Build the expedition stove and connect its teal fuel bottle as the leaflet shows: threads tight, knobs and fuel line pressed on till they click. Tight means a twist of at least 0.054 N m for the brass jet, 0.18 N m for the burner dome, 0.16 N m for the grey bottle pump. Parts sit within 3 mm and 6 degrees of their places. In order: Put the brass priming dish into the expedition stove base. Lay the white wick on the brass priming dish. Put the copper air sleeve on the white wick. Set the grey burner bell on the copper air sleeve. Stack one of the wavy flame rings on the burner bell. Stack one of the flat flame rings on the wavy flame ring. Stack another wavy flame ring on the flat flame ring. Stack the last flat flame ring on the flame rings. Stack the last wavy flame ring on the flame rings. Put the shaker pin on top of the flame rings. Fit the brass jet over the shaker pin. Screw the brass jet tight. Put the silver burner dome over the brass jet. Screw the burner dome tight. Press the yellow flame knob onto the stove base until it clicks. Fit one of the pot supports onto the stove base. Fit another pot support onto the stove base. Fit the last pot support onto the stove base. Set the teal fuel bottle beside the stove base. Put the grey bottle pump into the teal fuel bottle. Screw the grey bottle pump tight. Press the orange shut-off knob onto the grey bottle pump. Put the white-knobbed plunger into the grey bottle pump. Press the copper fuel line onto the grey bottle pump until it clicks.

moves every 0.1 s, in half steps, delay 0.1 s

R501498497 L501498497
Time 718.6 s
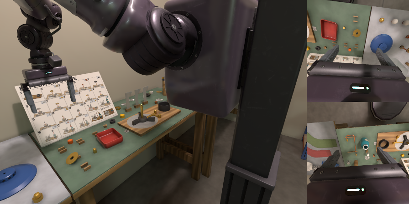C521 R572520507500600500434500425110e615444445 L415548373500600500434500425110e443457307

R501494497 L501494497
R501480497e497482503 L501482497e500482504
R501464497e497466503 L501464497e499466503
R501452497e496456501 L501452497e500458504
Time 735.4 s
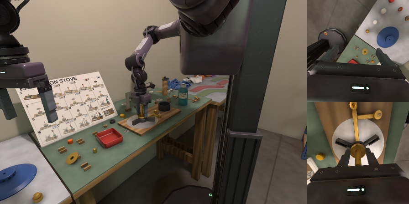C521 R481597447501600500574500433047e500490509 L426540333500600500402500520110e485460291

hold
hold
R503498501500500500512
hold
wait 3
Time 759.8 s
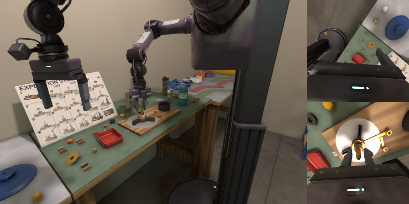C521 R481586447500600500588500547033e502482509 L440540348500600500402500520110e499459306

R504446544
R505468581500500500540e543472563
R505482603500500500540e554478569
R504488607498500501540e562486567
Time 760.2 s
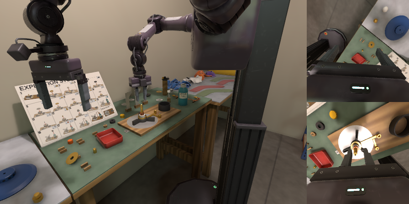C521 R481574456500600500588500547033e508475518 L440540348500600500402500520110e499459307

R504492606500500500538
R505490603
R504490601
R505490603
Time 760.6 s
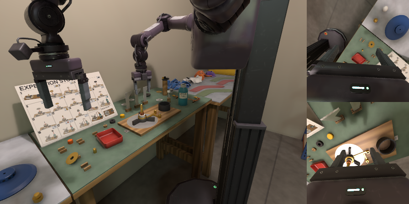C521 R482572480500600500588500547073e523472533 L440540349500600500402500520110e499459306

R506490605
R504490606e557494527
R503492604
R502492602
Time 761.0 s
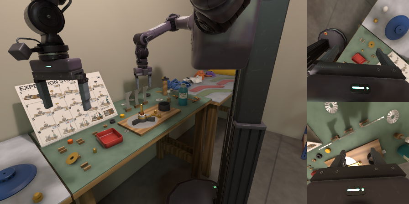C521 R482570503500600500588500547073e538471541 L440540349500600500402500520110e499459306

R504498601
R506510600
R506530594
R502550585
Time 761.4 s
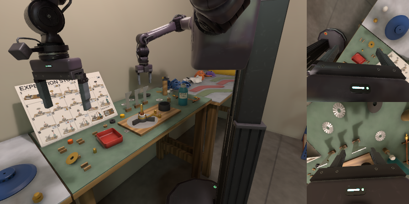C521 R483570526500600500588500547073e548473545 L440540349500600500402500520110e499459307

R503562580
R504564578
R502562578
R501560577e478536493 Le495500504
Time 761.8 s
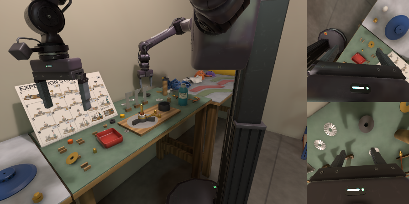C521 R483583544501600500588500547073e548478545 L440540349500600500402500520110e499459307

R505556569
R505548558
R502536533
R500526506
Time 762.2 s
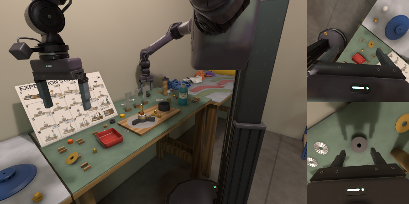C521 R483596560500600500588500547073e543484544 L440540349500600500402500520110e499459306

R501512497
hold
hold
hold
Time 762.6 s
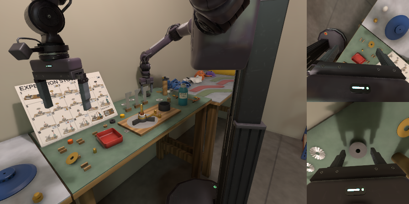C521 R483600562500600500588500547073e542486543 L440540349500600500402500520110e499459306

R503508497
R504518494
R502520495
R501518497
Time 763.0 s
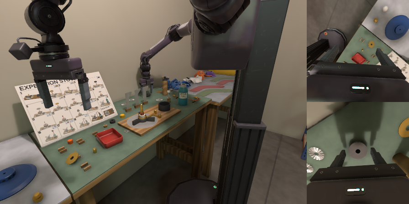C521 R484602561500600500588500547073e541487543 L440540349500600500402500520110e499459306

R502510499
hold
R504498499
R504498499500500500460
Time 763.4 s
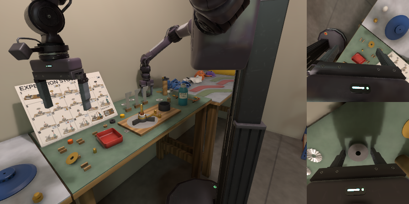C521 R484605561500600500588500547073e540489542 L440540349500600500402500520110e499459306

R502498499500500500460
R501498497500500500460
R501498497
hold
R502498499500500500460
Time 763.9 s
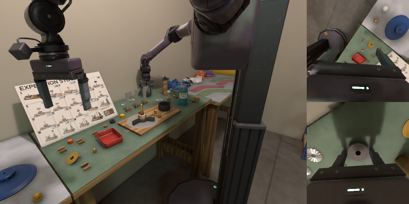C521 R484605561500600500588500547059e540489542 L440540349500600500402500520110e499459306

R502498499500500500490
R502498499500500500490
R504498499501500502490
hold
R502498499500500500500
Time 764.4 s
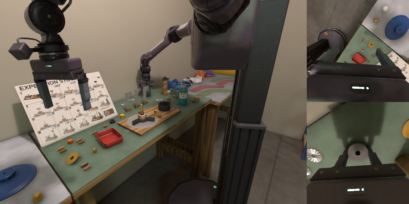C521 R484605561500600500588500547057e541489542 L440540349500600500402500520110e499459306

hold
hold
hold
R501484497
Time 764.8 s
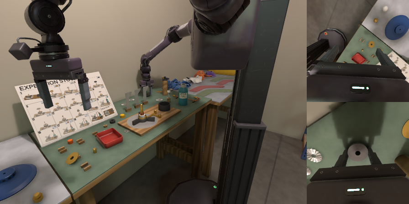C521 R484605561500600500588500547057e540489542 L440540349500600500402500520110e499459306

R500468494
R494448468
R487432438
R481426426
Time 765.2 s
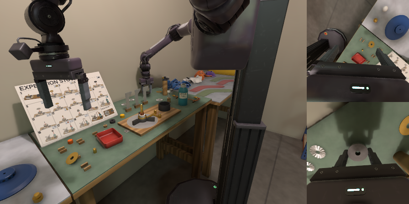C521 R483599558500600500588500547057e543486544 L440540349500600500402500520110e499459306

R480424424
R482424424e493470498
R484424423
R484426423
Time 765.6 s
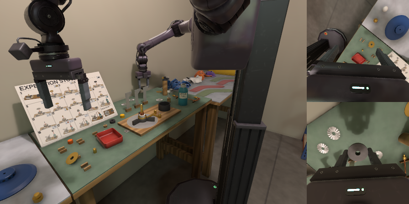C521 R478582542499600500588500547057e545479545 L440540349500600500402500520110e499459306

R487432420
R487452409
R487474398
R489490393e446490476
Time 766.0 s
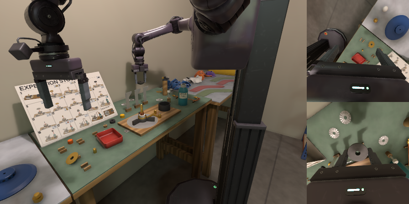C521 R474568523500600500588500547057e542475543 L440540349500600500402500520110e499459306

R493496391e442486471
R498500394e443484468
R506504393e445492467
R512508395e443500462
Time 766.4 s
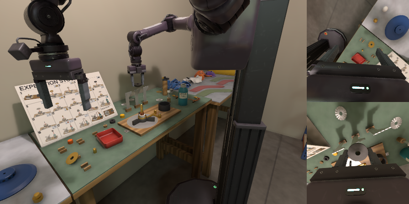C521 R472567499500600501588500547057e530472537 L440540349500600500402500520110e499459306

R513510394
R518510395
R520508396
R522508395
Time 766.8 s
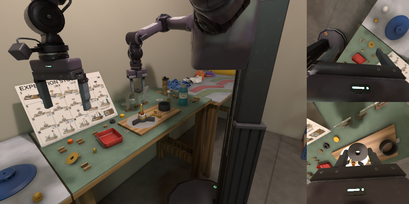C521 R475569475500600501588500547057e518473529 L440540348500600500402500520110e499459306

R526508398e448510441
R525508409e452508441
R523508425e463512448
R513516456e478512470
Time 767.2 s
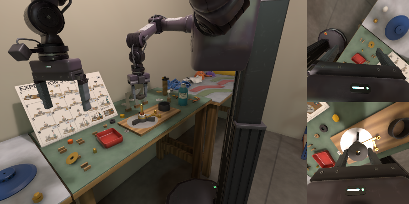C521 R480571453500600501588500547057e506476516 L440540348500600500402500520110e499459306

R507522489
R501510502
hold
hold
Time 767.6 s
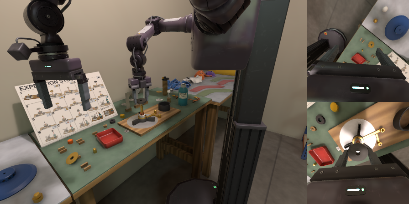C521 R481575447500600500588500547057e503478511 L440540348500600500402500520110e499459307

R503498501
hold
R503502501
R501510502
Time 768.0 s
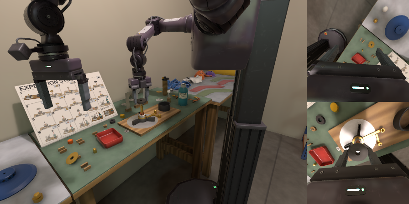C521 R481575447500600500588500547057e503478511 L440540348500600500402500520110e499460306

R501526502
R503542501
R503550501
R502546499
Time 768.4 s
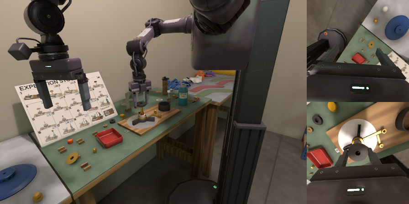C521 R481581447500600501588499547057e502482510 L440540348500600500402500520110e499459306

R502528499
hold
hold
hold
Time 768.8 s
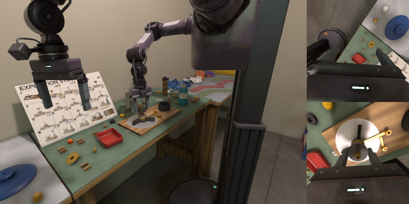C521 R481588447500600501588500547057e502486509 L440540348500600500402500520110e499460306

R503498501498500501512
hold
hold
hold
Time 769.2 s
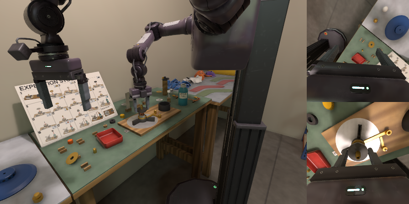C521 R481588447500600500588500547067e502486510 L440540348500600500402500520110e499460306

hold
R503498501
R503474501
R503432501
R491424523500502500500e512452521
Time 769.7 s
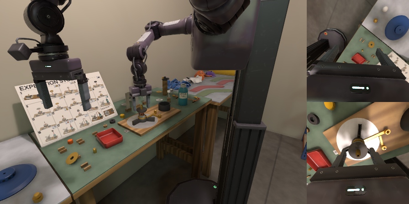C521 R481584447500600500588500547069e503485510 L440540348500600500402500520110e499460306

R475454559500508500500
R461478583500512500500
R456484592500512500500
R457484591500512500497
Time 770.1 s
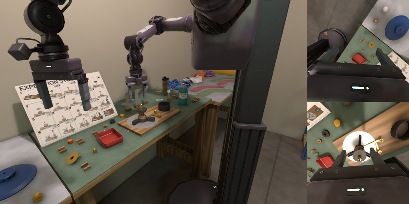C521 R474574460499600500591501541069e508477518 L440540348500600500402500520110e499459306

R457484589500512500500
R457482589502512499500
R459482588502512499497
R457486589500512500500e512488510
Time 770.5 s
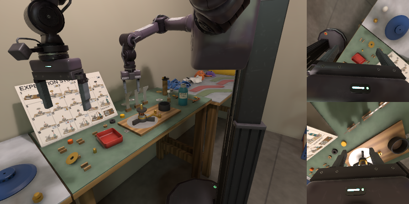C521 R464570480500600500595500533066e515475526 L440540348500600500402500520110e499459306

R457494591501512502500
R459508588501512502500
R463526583500512500500
R467548570500510500500
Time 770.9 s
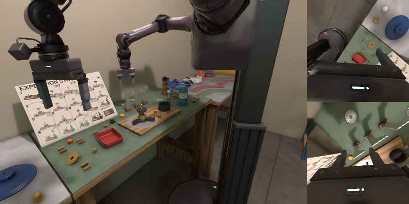C521 R454571500500600500597500524066e517474528 L440540349500600500402500520110e499460306

R471568558501508502500
R477580552501506502500
R478582549501506502500
R479576546501506502500
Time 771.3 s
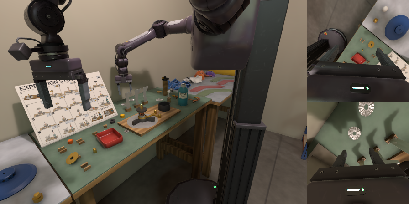C521 R447586513500600500598500518066e514482525 L440540349500600500402500520110e499460306

R481566541501506502500
R487554528
R496538512500502500500
R503520501
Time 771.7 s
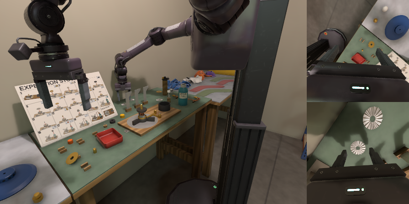C521 R443600521500600500599500514066e509492519 L440540349500600500402500520110e499460306

R504506499
hold
hold
hold
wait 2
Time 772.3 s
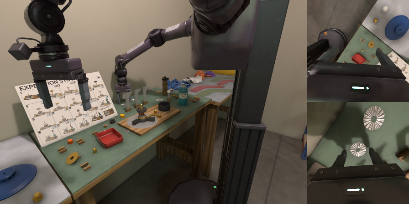C521 R443602521500600500599500514066e508494517 L440540349500600500402500520110e499460306

R504498500
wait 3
R505508496
R506518493
R504522494
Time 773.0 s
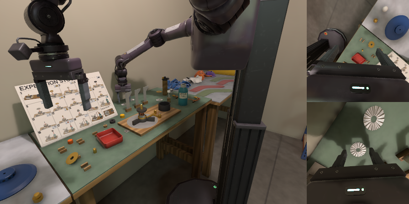C521 R443603521500600500599500514066e508495517 L440540349500600500402500520110e499460306

R504520499
R504512500
hold
R504500500
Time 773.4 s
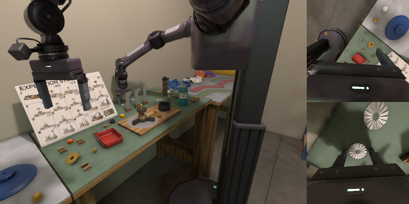C521 R443607520500600500599500514066e508497515 L440540348500600500402500520110e499460306

R504500500500500500460
R504500500500500500460
R504500500501500502460
hold
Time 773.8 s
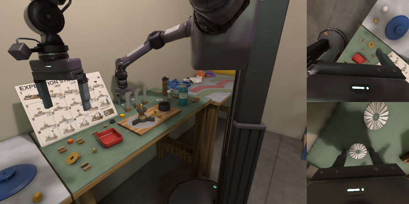C521 R444607520500600500599500514064e507497515 L440540348500600500402500520110e499460306

R504500500500500500460
R502500499500500500490
R502500499500500500490
R502500499500500500490
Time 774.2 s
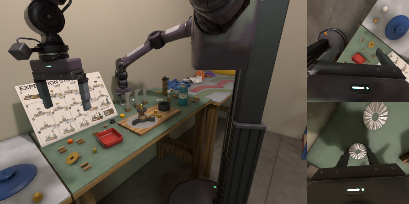C521 R444607520500600500599500514050e508497515 L440540349500600500402500520110e499460306

hold
hold
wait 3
R504486500
R506470498
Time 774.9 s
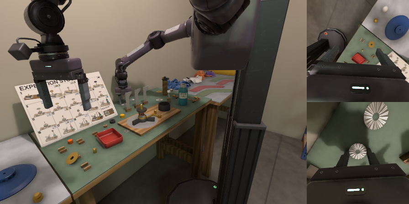C521 R444607520500600500599500514050e508497515 L440540348500600500402500520110e499460306

R514442482e510456526
R524422461e517442534
R529412453e523446532
R528410451e522452524
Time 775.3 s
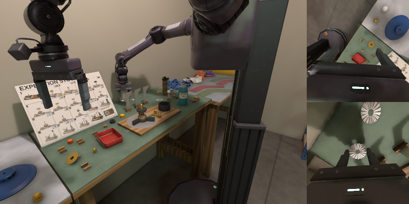C521 R446596516500600500599500514050e511488522 L440540349500600500402500520110e499459306

R527410453e515454518
R528414451
R533428440
R540446429
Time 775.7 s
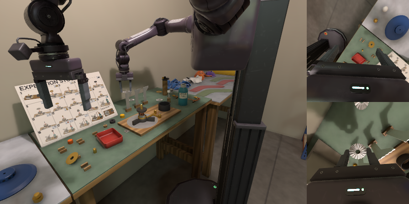C521 R452576505499600500599501514050e517477528 L440540348500600500402500520110e499460306

R544472419
R548492411e487490488
R551506408e480482480
R549510409
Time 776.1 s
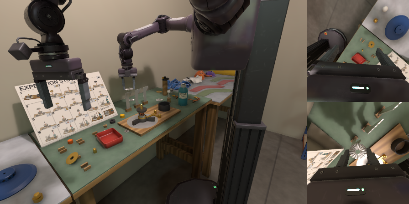C521 R461569487500600500599500514050e517474528 L440540349500600500402500520110e499459306

R549512409
R550512411
R551512410
R550512413
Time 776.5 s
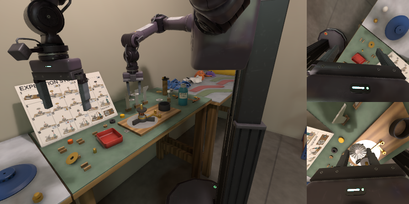C521 R471572466500600501599500514050e511475522 L440540348500600500402500520110e499459306

R544512419498500501500e467510457
R537512433
R523518464
R508522493
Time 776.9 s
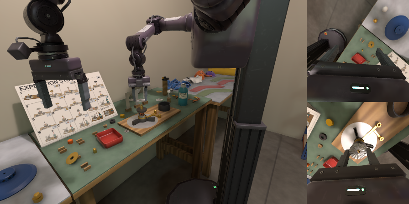C521 R481575448500600500599500514050e504477512 L440540348500600500402500520110e499458306

R501514504
hold
hold
hold
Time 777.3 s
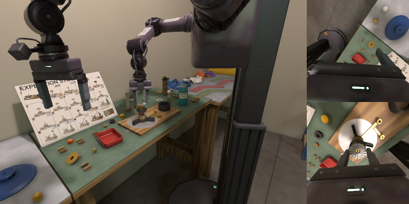C521 R481578447500600500599500514050e503480511 L440540349500600500402500520110e499458307

hold
hold
hold
R501500502
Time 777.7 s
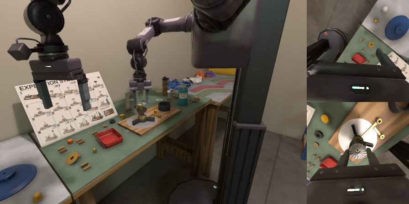C521 R481578447500600500599500514050e503480511 L440540348500600500402500520110e499458306

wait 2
R503498501
hold
R503500503
R503504503
R503512501
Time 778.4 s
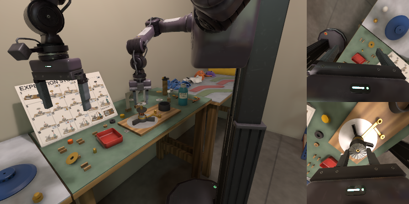C521 R481578447500600500599500514050e503480511 L440540348500600500402500520110e499458306

R503520501
R503524501
R501526502
R503520501
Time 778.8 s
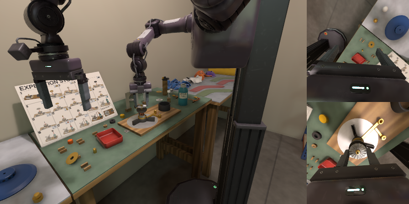C521 R481582447500600500599500514050e503482511 L440540348500600500402500520110e499458306

R503508501
hold
hold
R503498501500500500512
hold
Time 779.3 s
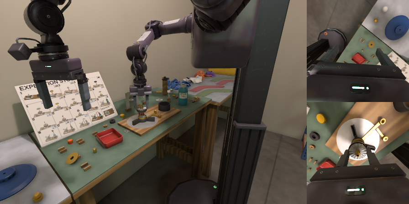C521 R481585447500600500599500514050e503484510 L440540348500600500402500520110e499458306

hold
hold
hold
hold
R503482501
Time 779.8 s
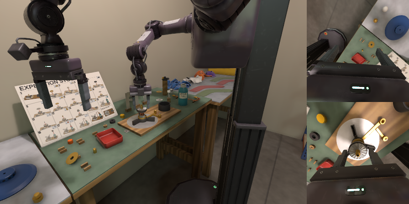C521 R481585447500600500599500514062e503484510 L440540348500600500402500520110e499458306

R503450501
R497442525
R489462566
R482480594500500500505e542474559
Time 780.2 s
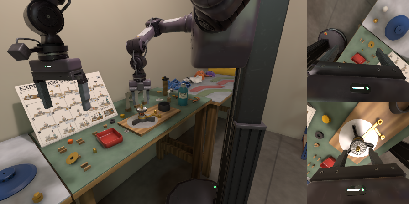C521 R480577449500600500599500514062e504479513 L440540348500600500402500520110e499458306

R477486603 Le495498504
R477486603
R483484601e547484544
R484480600
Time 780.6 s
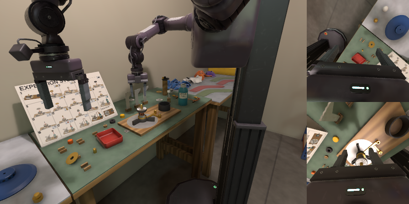C521 R476573471500600500599500514062e515476526 L440540349500600500402500520110e499458306

R487484601
R490488604
R495490605
R501494604
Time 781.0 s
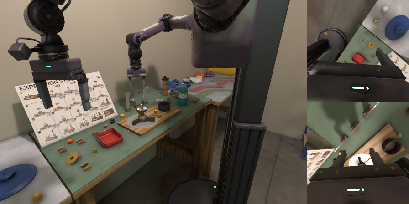C521 R472570493500600500599500514067e526472535 L440540348500600500402500520110e499458306

R505498603e538498520
R509502603e537496518
R513504602e534500515
R520514599
